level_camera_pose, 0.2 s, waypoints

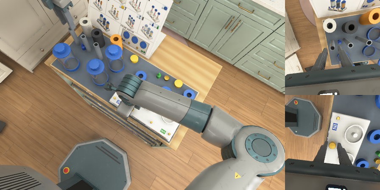R -12 720 166, 0 100 0, 50 0 86, 36. L -305 624 532, 0 100 0, 83 0 -55, 40. Base. Camera 785, 5 95 30, 100 -5 0
R497680291500600500550500586036 L424656383500600500583500445040 B500500500

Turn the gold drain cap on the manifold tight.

R497680292499600500497500600036
